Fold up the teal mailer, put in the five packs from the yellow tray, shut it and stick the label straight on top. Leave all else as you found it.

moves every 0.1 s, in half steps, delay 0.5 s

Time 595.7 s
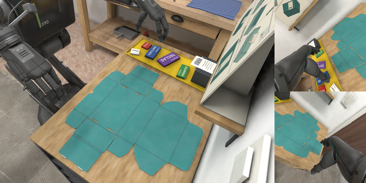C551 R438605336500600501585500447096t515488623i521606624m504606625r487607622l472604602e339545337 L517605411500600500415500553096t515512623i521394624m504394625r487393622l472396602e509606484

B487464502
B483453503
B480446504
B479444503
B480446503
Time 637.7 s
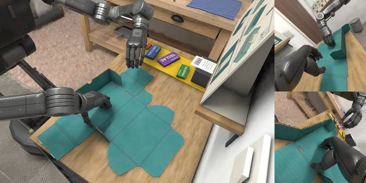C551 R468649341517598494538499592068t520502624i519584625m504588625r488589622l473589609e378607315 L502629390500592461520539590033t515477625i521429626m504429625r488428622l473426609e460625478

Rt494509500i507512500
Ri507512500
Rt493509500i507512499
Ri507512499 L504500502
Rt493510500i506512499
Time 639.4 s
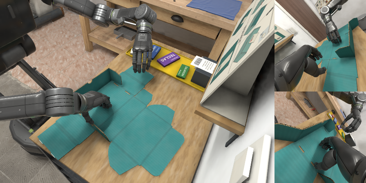C551 R468649341517598495538498592063t510511624i522590625m504588625r488589622l473589609e378608315 L509631382504591459507540591039t515480624i521427625m504426625r488426622l472424609e461624471

R497526501493510505500t504498500i501505500 L528564445496458503500
R497514494493526505500t504498500 L510554469497476501500
R496500486493542505500t504497500 L495534488
R498486483493548505500t504495500i499503500e474476477 L488514493
R494480485495538502500t504493500i498498500 L484502496
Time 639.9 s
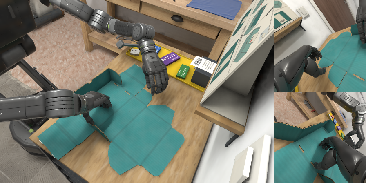C551 R468649341518598497537496593066t512508624i522590625m504588625r488589622l473589609e378608315 L523637359517591462466542584040t515481624i521426625m504426625r488425622l472423609e458623452

R490482492t501495500i498496500 L483500502501498498500
R485494498497500501500t499499500i498495500 L480500512500494500500
R483496502499492502500i499496500 L476500519500490500500e497520526
R480498503500490500500i499497500 L474500522500490500500t501502501
R477500504500490500500t499501500 L471500523500490500500
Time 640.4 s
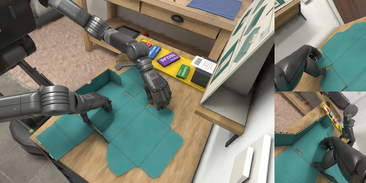C551 R468648338513599491561500579069t516507624i523595625m504588625r488589622l473589609e372605310 L524647352522591464453542577039t515480624i521426625m504426625r488425622l472423609e456626449

R478500502500490500500i500499500 L473500520500490500500t501503501
R483498502500492500500 L478500515500492500500
R489506496 L488502509t500503500
R495518488 L494502506t500503500
R497524485 L503490506
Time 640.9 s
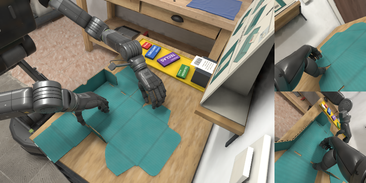C551 R464646338514599490560500580069t516504624i521589625m504588625r488589622l473589609e369605308 L519647355524591465449542575038t515479624i521426625m504426625r488425622l472423609e454632455

R498522492 L511470513t500504500
R496524498 L512460525501512498500t500499500i500501500r500503500l500503500
R498530499 L500470532501536498500t500490498i500504499m500502499
R498534499i500498500 L492484539502554496500t500497500i500502500m500502500l500502500
L488488542503560495500t500494499i500503500m500502500l500501500
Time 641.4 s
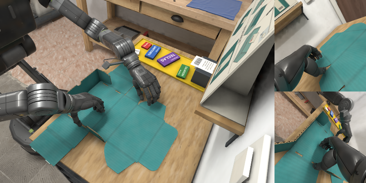C551 R461649336514599490557500582068t515505624i521588625m504588625r488589622l473589609e367607308 L515647358526591466445542572039t515479624i521426625m504426625r488425622l472423609e453634458

R499534497t501502500 L486488542503562495500t501487497i500508499m500504499
Ri500499501 L484488541502562496500t500499500i500501500m500501500
Rt502504500 L480492541502562496500t500504501
Rt502504501 L477494542503564495500t499509502m500499501
Rt502505501 L482498533502550496500
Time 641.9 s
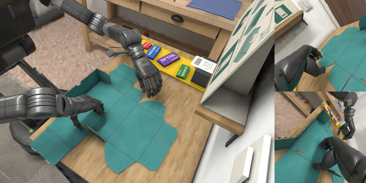C551 R461649336516598491557498582070t514503624i521589625m504588625r488589622l473589609e367608308 L515640365519591462467542584034t515477624i521428625m504427625r488428622l472426609e458628466

L491498516500528500500i500499500
Rt502505501i501499501
hold
Rt502506501 L501500498
L501502498
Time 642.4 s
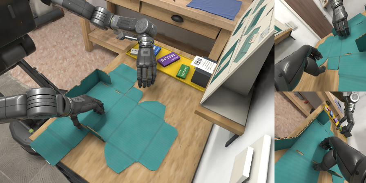C551 R461649336516598492556498583070t514503624i521588625m504588625r488589622l473589609e367608308 L510638376502591459516541590032t515477624i521430625m504428625r488428622l472426609e461622466

L498518492
Rt502507500 L496534486
L496546486
L499544493501500498500
L498530495
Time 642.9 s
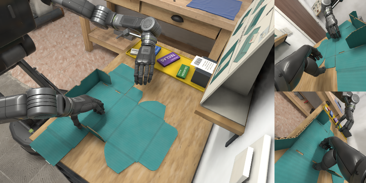C551 R461649336516598491556498583069t515504625i521588626m504588625r488589622l473589609e367608308 L509638377498591459522541589034t515478624i521429625m504428625r488428622l472426609e461621465

Rt502507500i500499500 L497512494
L495504488
Rt502508500 L493504484
Rt502508501i500498501 L490502481t501501500
L491502484
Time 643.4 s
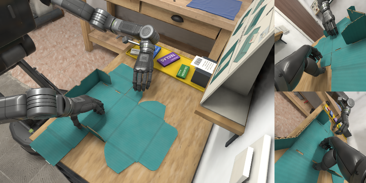C551 R461649336516598491556498583069t515504624i521589626m504588625r488589622l473589609e367608308 L508647375499591459523540589033t515477624i521429625m504428625r488428622l472426609e460625464

Rt502508501 L495502488
L497500494t502500500
Rt502509500 L498494495t503498500
Ri500498500 L498484495
L498468492t504496500
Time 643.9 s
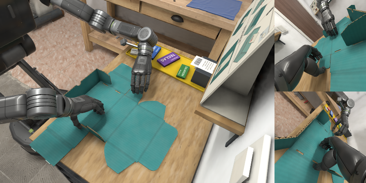C551 R461649336516598491556498583069t515504624i521589626m504588625r488589622l473589609e367608308 L506647372499591459523540589035t514479624i521429625m504428625r488428622l472426609e459625463

L493458487t504495500
L487454479t504494500
Rt503510500 L480458471t504493500
Rt503510501 L476466461t505491499
Rt503511501 L471478454499500502500t506489499
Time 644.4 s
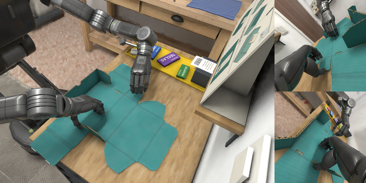C551 R461649336516598491556498583069t515504624i521589625m504588625r488589622l473589609e367608308 L505644371499591459523540589038t513482625i521429625m504428625r488428622l472426609e460625462

Ri500497501 L465494447t506488499
L465512444t507487499
L468530446t506493499
Rt503511500 L475536454t503502501
Rt503510500 L479536463t501508502
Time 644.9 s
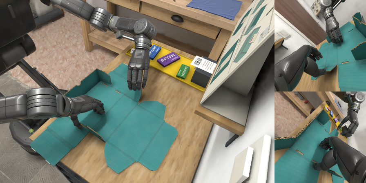C551 R461649336516598491556499583069t515504624i521589625m504588625r488589622l473589609e367608308 L501633365500591459523540589039t513483625i521429625m504428625r488428622l472426609e461621459

R498536499498500504500i500495500 L481538471t499510502
Rt503510500 L488542480t499512502
L495536488t498514502
L506490506t498510501e507490508
Ri500494501 L519442524t498507501e520470518
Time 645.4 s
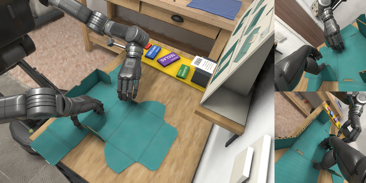C551 R461649336516598491556499583068t515506625i521590626m504588625r488589622l473589609e367607308 L493637353499591459523540589022t519466622i521429625m504428625r488428622l472426609e458624452

L530416541t498504500
L531426551t498499500
L531454572501500503500t499496499
Ri500493500 L525486591500502504500
L521502603500502504500t500497500
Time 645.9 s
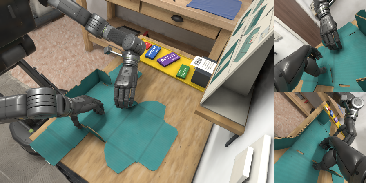C551 R461649336515598491556499583069t515505624i521590625m504588625r488589622l473589609e367607308 L493638353499591459522540589037t517481625i521429625m504428625r488428622l472426609e458623453

L520506605500502504500
Ri500493501 L517508601501502507500
Rt503512500 L514516599
L511534595502504505500e488516571
L506552588502504505500e484520566
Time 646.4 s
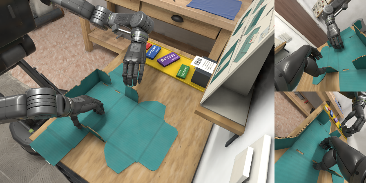C551 R461649336515598491556499583069t515504624i521589625m504588625r488589622l473589609e367607308 L499628372497591459522541588035t515479624i521429625m504428625r488428622l472426609e462621465

L504564584501502507500
Ri500492501 L501564573
Rt503512500 L502560547500502504500
L500550516501502503500
L498530495
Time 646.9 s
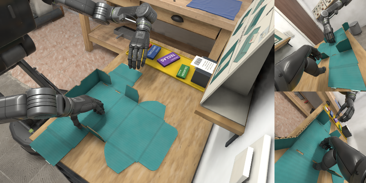C551 R461649336516598491556498583069t515505624i521589625m504588625r488589622l473589609e367608308 L502634397493591459522542588034t515478625i521429625m504428625r488428622l472426609e459625484

Rt504510500 L497512489
L494504485
Ri500494500 L492504482
L491504479
Rt504509501 L490502481
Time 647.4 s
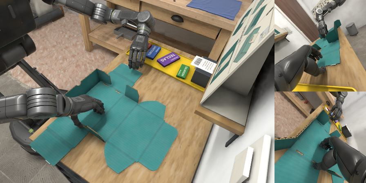C551 R461649336516598491556498583066t515506624i521588626m504588625r488589622l473589609e367608308 L502647408490590458522543588034t515477624i521429625m504428625r488428622l472426609e455631491

hold
L496500491
L499492493
Rt504508500 L498480492t503498499
L497466489t503496499
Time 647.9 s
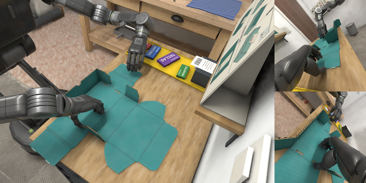C551 R461649336516598491556498583066t515507624i521588625m504588625r488589622l473589609e367608308 L500647404490591459522542588035t514479625i521429625m504428625r488428622l472426609e455632490

L494458485
L489452478t504493499
Ri501495501 L482452470t504491499
L477458460t505490499
Rt504508500i501496501 L472468452t505488499
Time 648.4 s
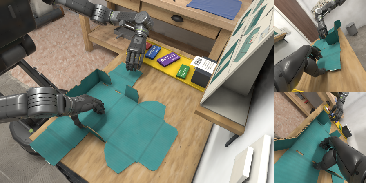C551 R461649336516598491556499583066t515506625i521588625m504588625r488589622l473589609e367608308 L499644404490591459522542588038t513482625i521429625m504428625r488428622l472426609e455631489

L467480448t506487499
L470492451t506486499e502500485
L499498493t506488499
L531492540
Rt504506500i500495500 L534490546t500503501
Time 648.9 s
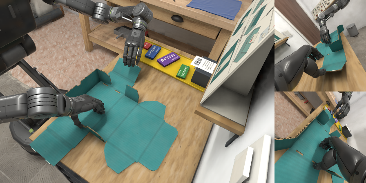C551 R461649336516598491556498583066t515506624i521587626m504588625r488589622l473589609e367608308 L495632398491591459522542588040t513484624i521429625m504428625r488428622l472426609e458627486

Lt497507501
Rt504505501 L503500499t496508501
hold
Rt504505501
L501500498
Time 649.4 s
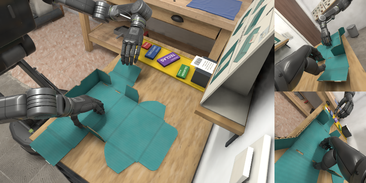C551 R461649336516598491556498583066t515507624i521588626m504588625r488589622l473589609e367608308 L496628399490591459522542588026t519470623i521429625m504428625r488428622l472426609e459625487

hold
L500500496
Ri500497501
Rt504505500
hold
Rt503504500
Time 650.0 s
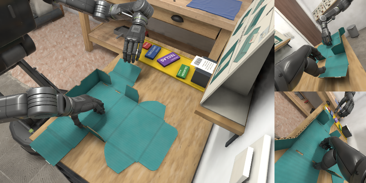C551 R461649336516598491556499583066t515506625i521588625m504588625r488589622l473589609e367607308 L496628399490591459522542588034t515477624i521429625m504428625r488428622l472426609e459625487

hold
L508508514500508500500t500498500r500502500l500502500
L521522541497524501500t500494499i500502500m500502500
Rt504503501 L523542549494534503500t500499500i500500501m500501500
L513564530494540503500t500494499i500503500m500502500
Ri501498500 L500560504496532503500t500502501i500501500
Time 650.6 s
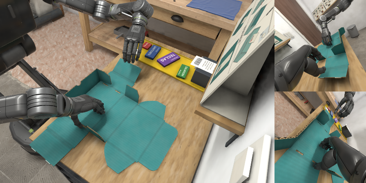C551 R461649336516598491556498583066t515506624i521588626m504588625r488589622l473589609e367608308 L496628399490591459522542588034t515477624i521429625m504428625r488428622l472426609e459625487

L492536489499516502500
L489508483500504500500
Rt503503500 L488496480
L488490480
L488484480
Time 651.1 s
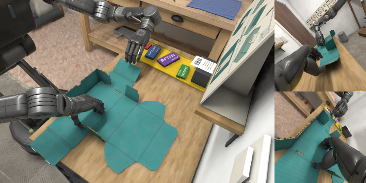C551 R461649336516598491556498583067t515506625i521587626m504588625r488589622l473589609e367608308 L499639407478588459543547577027t515473624i521431625m504430625r488430622l472428609e460625481

Ri500499500 L488482480t500494500i500505500m500505500r500505500l500505500
Rt503502500 L488484480
Ri500499501 L488494484t500499500i500505500m500505500r500505500l500505500
Ri500499501 L492508489i500505500m500505500r500505500l500505500
Rt503502501 L498516495t500495499i500501500m500500499r500505500l500505500
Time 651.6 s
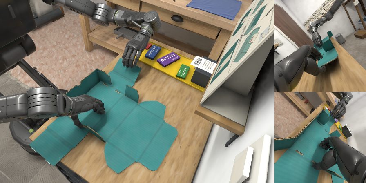C551 R461649336516598491556499583067t515506624i521587625m504588625r488589622l473589609e367607308 L496639403477588459544547577030t515476625i521431625m504431625r488430622l472428609e460626480

L503514499t501488497i500503499m500500499
L504508502t501483496i500504498m500501499
Ri500500501 Lt501487496
Lt501491497i500504498m500503499r500501500l500502500
Rt503501500 Lt500498500i500501500m500501500r500502500
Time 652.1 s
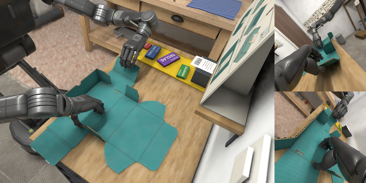C551 R461649336516598491556498583067t515506624i521588625m504588625r488589622l473589609e367608308 L493638400477588459544547577021t515474625i521438625m504438625r488438622l472436609e459627479

L501500498t500498500i500502500m500501500
Ri500501500 L502496496503502499500t501497499m500501500
L497482489510508494500t501495499i500503500m500502500r500502500l500502500
L491462479519514490500m500502500
L482442467524512486500t500495499i500503499m500502500r500503499
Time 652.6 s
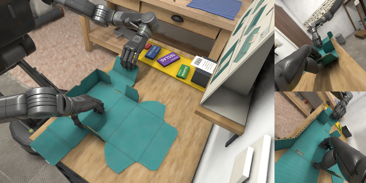C551 R461649336516598491556498583066t515506625i521587626m504588625r488589622l473589609e367607308 L494639400477588459544547577003t516458621i521442623m504439624r488440622l472439609e459627479

Rt503500500 L474432456525504484500t500494498i500504499m500502500r500503499l500502500
L465434447525500484500i499505499m500502500e518450467
Ri501501500 L461440438525500484500m500502500l501502500
Rt503500501 L456454430525500484500t501493498
L452466426523500483500t501492497i500505498m500502499
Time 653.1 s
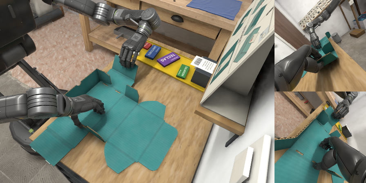C551 R461649336516598491556498583066t515506624i521588626m504588625r488589622l473589609e367608308 L492633397480594471552535578001t516458622i521443624m504441624r488442622l472441609e462620474

L456478430520500484500
Rt503499500i500502500 L465490444516498488500t500493498i500504499r500501500
L480496466508498493500t500498499i500501500m500500501l500501500
Lt500501500i500499500m500499500r500499500l500499500
L499496497500500500500i500498500m500498500r500498500l500499500
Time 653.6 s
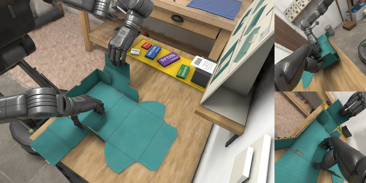C551 R461649336516598491556499583067t515506624i521588625m504588625r488589622l473589609e367607308 L482620383494600492556509582000t516458622i520444624m504443624r487443622l472442610e465609461

Ri500502501 Lt500500499i500497500m500497500r500497500l500498500
Rt502498501 L501500498t500501499i500496500m500496500r500497500l500498500
Lt500505500i500493501m500494501r500493500l500495500
Lt500510501i500493501m500494501r500492500l501490499
Lt500511502m500495501l501493499
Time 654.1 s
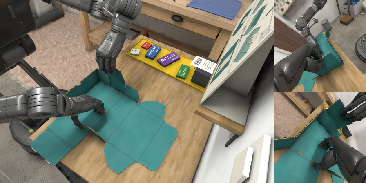C551 R461649336516598491556499583067t515506624i521588625m504588625r488589622l473589609e367607308 L477619375500600500556500583003t515462623i521444624m504443624r487443622l472440610e464606455

Lt500510501i500497500l500496499
Lt500507501
Rt503497500i501503500
hold
Lt500499500
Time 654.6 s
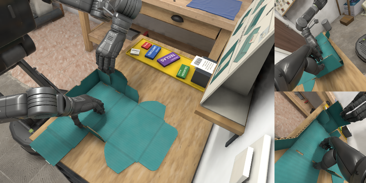C551 R461649336516598491556499583066t515506625i521588626m504588625r488589622l473589609e367607308 L477619375500600500556500583020t515471624i521436625m504435625r487434622l473431609e464606454

Rt502496499 L504496502499500502500t500498500
L514478519494496503500t500497499
L525460534489494508500t500496499
Ri501503500 L525452534490494506500t500496500
L513458514
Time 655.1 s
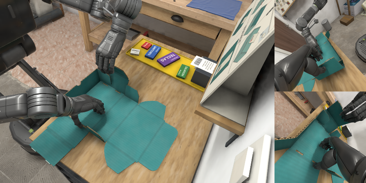C551 R461649336516598491556499583066t515506625i521588626m504588625r488589622l473589609e367607308 L477619375500600500556500583029t515478625i521434625m504434625r487433622l473431609e464606454

Rt502496500 L492482473
Ri501504500 L472512439t500503500i500496500m500496500r500497500l500497500
L470548433499502490500t500509500i500491500m500491500r500491500l500491500
L480572450497502480500t500510500i500489500m500489500r500490500l500490500
Rt502495501 L487584461496504475500e492542507
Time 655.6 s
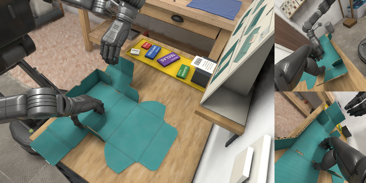C551 R461649336516598491556498583067t515506624i521587625m504588625r488589622l473589609e367608308 L481610381497600494553507585024t515473625i521434625m504434625r487433622l473431609e466603459

L489586466495504477500
L494586478495502484500m500499500
L498590492
L501592498
R496532495i500504500 L501590498
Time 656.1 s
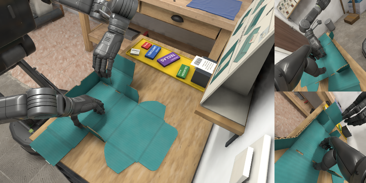C551 R461649336516598491556498583067t515506624i521588625m504588625r488589622l473589609e367608308 L475622368508599492555502584043t515482625i521424625m504424625r487423622l473421609e463609453

R495506493i500505500 L501566498
R489480483501502503500t501498500i500499500m500497500r500498500l500499500 L500542500
R469466458511508497500t499507499i500490500m500492500r500492500l500494500e456490476 L500526500
R445460433522516489500t498510499i500488500m500488500r500488500l500491500e418500462 L500532504
R430470416530520487500t499510500i500488500m500488500r500488500e396512461 L500534504
